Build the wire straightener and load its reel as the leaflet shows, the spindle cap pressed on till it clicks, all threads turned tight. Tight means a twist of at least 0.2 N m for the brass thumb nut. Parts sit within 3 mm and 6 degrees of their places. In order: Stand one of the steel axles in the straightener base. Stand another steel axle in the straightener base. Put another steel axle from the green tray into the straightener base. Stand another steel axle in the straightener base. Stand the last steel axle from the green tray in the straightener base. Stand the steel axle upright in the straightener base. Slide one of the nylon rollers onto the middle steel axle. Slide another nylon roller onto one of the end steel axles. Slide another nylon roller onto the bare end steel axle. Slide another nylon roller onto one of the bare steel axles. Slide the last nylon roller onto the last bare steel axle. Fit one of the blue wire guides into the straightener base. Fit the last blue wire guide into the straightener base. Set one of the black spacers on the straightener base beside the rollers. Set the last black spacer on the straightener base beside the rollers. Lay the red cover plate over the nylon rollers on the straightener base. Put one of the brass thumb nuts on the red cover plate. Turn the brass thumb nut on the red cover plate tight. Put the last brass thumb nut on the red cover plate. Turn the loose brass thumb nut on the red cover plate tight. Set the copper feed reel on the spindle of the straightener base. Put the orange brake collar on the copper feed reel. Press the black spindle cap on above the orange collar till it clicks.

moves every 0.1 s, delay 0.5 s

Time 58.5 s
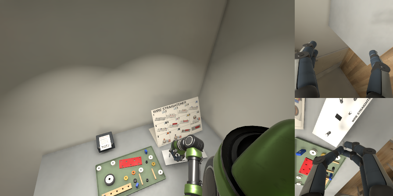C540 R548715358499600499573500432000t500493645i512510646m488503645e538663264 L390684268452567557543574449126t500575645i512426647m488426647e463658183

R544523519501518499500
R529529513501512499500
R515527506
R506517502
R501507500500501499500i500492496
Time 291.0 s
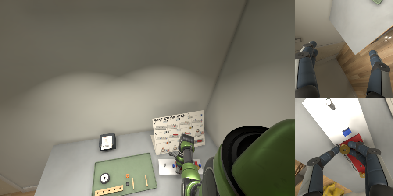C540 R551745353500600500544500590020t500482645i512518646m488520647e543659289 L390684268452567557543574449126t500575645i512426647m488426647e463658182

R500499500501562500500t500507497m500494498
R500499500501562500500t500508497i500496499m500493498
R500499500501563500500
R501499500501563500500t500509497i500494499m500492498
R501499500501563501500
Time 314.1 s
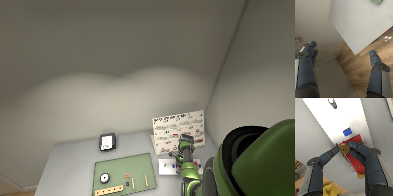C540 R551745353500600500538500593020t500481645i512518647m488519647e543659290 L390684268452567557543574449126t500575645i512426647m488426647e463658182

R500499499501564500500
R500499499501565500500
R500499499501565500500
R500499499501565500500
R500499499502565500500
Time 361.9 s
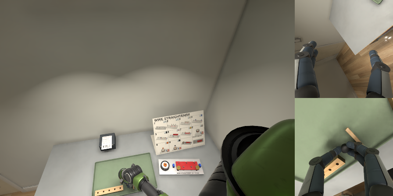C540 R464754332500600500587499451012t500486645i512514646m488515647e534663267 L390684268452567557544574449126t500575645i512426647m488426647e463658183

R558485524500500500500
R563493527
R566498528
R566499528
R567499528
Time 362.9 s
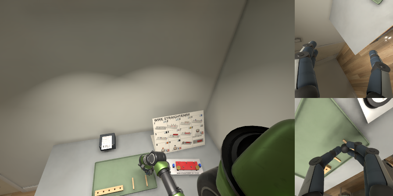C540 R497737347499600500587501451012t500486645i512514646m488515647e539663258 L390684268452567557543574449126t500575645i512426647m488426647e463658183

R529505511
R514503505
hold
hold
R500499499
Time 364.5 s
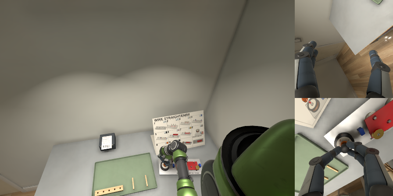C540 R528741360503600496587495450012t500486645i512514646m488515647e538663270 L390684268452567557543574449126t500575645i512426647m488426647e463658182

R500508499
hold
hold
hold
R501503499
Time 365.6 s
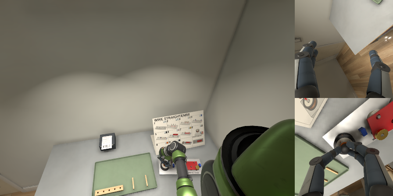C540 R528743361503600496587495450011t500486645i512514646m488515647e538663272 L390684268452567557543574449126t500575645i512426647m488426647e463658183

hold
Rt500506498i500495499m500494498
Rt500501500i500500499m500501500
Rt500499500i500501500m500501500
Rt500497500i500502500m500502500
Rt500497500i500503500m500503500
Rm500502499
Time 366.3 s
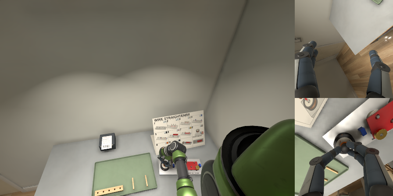C540 R528743360503600495587495450013t500486645i512515647m488516647e538663271 L390684268452567557543574449126t500575645i512426647m488426647e463658182

hold
Rt500498500
R501494496t500492500i500507500m500506500
R501485491501500500500t500484500i500515500m500515500
R502472484502500501500t500481500i500518500m500517500
R503460477m500513500
R503451472502500502500
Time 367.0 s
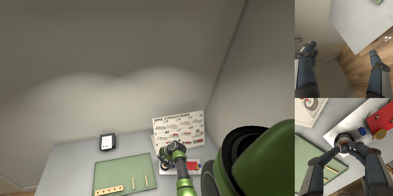C540 R528742360503600495587495450020t500482646i512519647m488519647e538663271 L390684268452567557543574449126t500575645i512426647m488426647e463658183

R504447470502500502500
R503451472502500502500
R503459476
R502472483501500501500
R501484491
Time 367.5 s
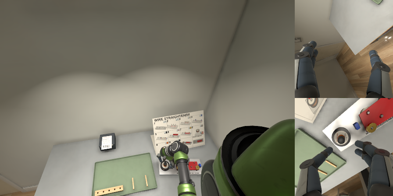C540 R529731354502600498587497450058t500462646i512537647m488537647e538663261 L390684268452567557543574449126t500575645i512426647m488426647e463658182

hold
hold
R500500499
hold
hold
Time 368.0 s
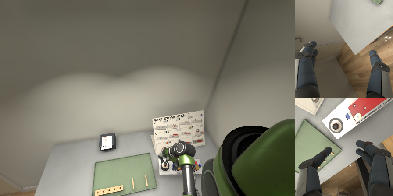C540 R530715346500600501587500450060t500461646i512538647m488538647e537662251 L390684268452567557543574449126t500575645i512426647m488426647e463658183

hold
hold
hold
hold
hold
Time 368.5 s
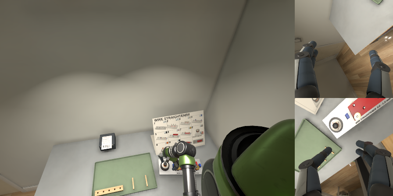C540 R530715345500600500587500450060t500461646i512538647m488538647e537662251 L390684268452567557543574449126t500575645i512426647m488426647e463658183

hold
hold
hold
hold
hold
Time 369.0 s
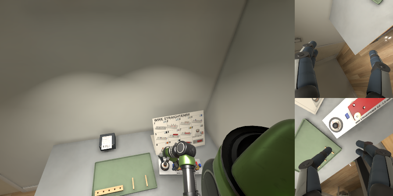C540 R530715345500600500587500450060t500461646i512538647m488538647e537662251 L390684268452567557543574449126t500575645i512426647m488426647e463658183

done
